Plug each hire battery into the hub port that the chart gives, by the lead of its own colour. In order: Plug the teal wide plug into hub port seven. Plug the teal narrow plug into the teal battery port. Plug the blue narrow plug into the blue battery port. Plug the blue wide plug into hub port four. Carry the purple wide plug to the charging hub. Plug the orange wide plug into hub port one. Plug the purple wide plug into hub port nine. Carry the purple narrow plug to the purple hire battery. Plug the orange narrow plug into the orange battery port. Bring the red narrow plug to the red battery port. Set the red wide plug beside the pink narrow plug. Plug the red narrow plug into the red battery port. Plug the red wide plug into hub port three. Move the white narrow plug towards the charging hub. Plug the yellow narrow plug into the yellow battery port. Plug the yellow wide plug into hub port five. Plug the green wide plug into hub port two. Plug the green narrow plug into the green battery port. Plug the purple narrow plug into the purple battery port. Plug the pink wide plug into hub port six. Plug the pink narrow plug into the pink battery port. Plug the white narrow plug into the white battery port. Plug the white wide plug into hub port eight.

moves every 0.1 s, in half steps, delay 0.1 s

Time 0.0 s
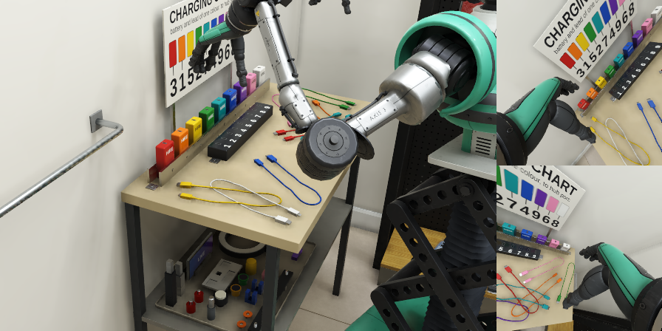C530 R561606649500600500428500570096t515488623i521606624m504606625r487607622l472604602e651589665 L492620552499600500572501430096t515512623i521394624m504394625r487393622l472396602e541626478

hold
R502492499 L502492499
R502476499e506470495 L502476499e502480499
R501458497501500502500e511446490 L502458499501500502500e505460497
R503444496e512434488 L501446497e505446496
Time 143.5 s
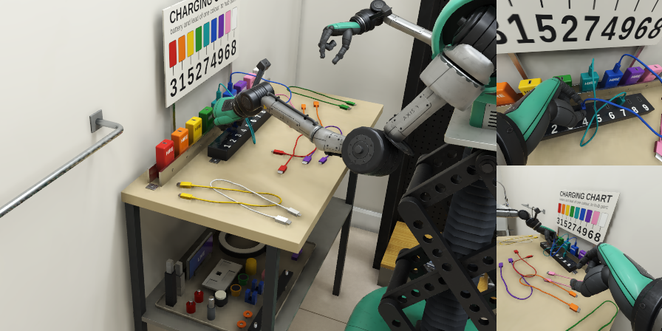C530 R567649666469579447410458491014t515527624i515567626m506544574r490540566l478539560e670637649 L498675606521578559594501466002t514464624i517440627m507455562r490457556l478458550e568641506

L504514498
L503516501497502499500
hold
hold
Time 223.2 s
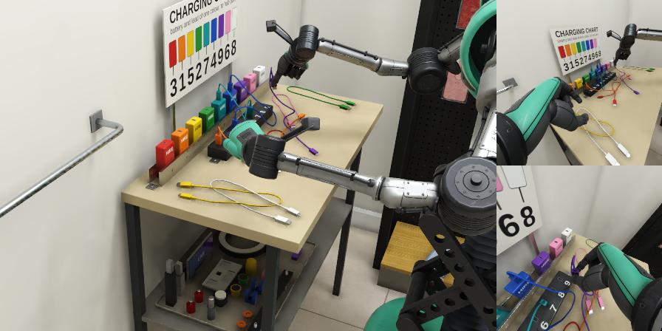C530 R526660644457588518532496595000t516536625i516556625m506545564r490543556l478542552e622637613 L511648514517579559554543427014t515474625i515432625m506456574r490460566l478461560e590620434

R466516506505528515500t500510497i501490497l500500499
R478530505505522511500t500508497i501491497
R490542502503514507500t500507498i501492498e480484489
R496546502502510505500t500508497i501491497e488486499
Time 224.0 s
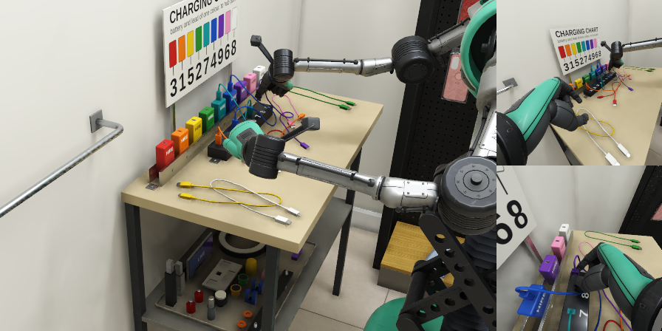C530 R518672647452581534556498583000t516536624i516556626m507545563r490543556l478542551e611628607 L511648514517579559554543427014t515474624i515432625m506456574r490460566l478461560e590620434

hold
hold
hold
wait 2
R503510503502496505500
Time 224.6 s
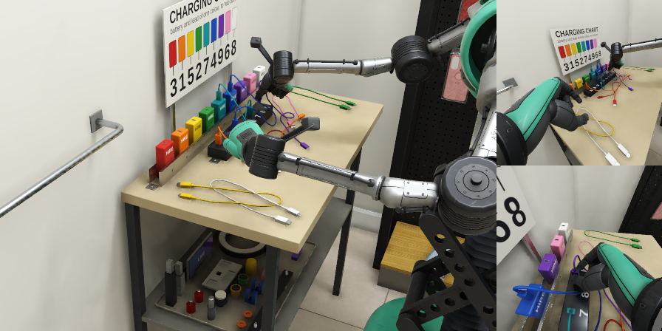C530 R518672647452581534556498583000t516536625i516556625m507545564r490543556l478542551e611628607 L511648514517579559554543427014t515474625i515432625m506456574r490460566l478461560e590620434

R506520504503490512500
R506520504t500509497
R503512501502496504500t500508497
R498508501502498499500
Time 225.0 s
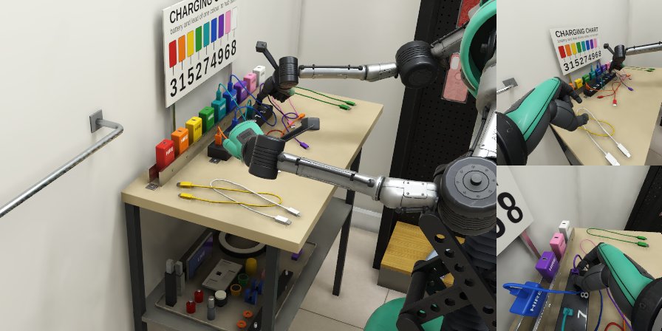C530 R518675647447578533552500585000t516536625i516556625m507545564r490543556l478542551e615632609 L511648514517579559554543427014t515474625i515432625m506456574r490460566l478461560e590620434

R498508501504496498500
R500508500
R504510498502496499500t500509497i502491497
Rt500511497i502489496m500500499
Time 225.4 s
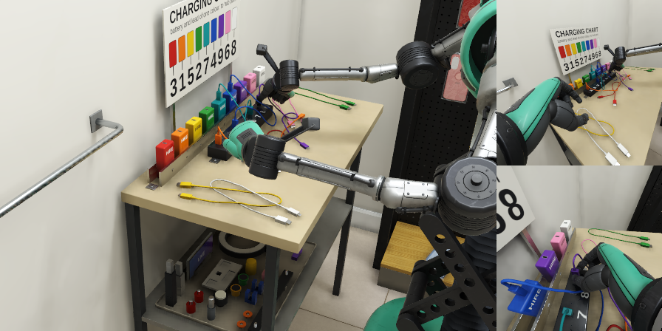C530 R518676647446577533550498586000t516537624i516556625m507545564r490543556l478542551e615632609 L511648514517578559554543427014t515474625i515432625m506456574r490460566l478461560e590620434

R501508502501498497500t499513496i502487495
R499508503t499514495i502486494l500500499
Rt500516494i503484494
hold
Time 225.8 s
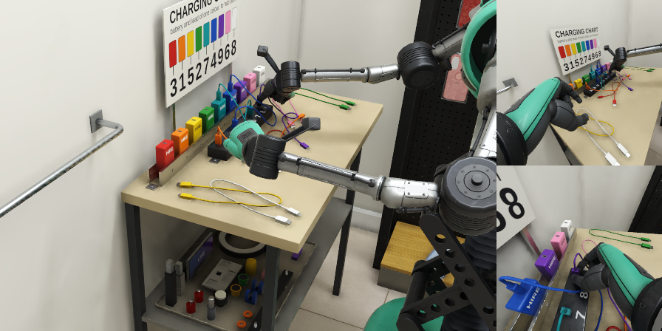C530 R518677647446577533549497587000t517537624i516556625m507545563r490543556l478542551e616633609 L511648514517578560554543427014t515474625i515432625m506456574r490460566l478461560e590620434

Rt499516494
Ri502483493
hold
hold
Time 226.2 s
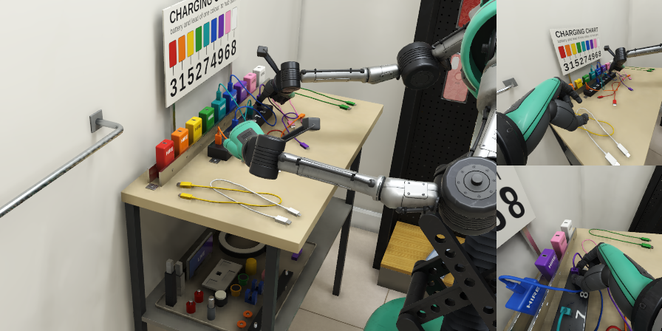C530 R518677647446577533549497587000t517538624i518556626m507545563r490543556l478542551e616633609 L511648514517578560554543427014t515474625i515432625m506456574r490460566l478461560e590620434

R497510503501498497500t500523490i502476488
R497514503501496497500t501527488i503473486
R501518502i504472485
R504520500
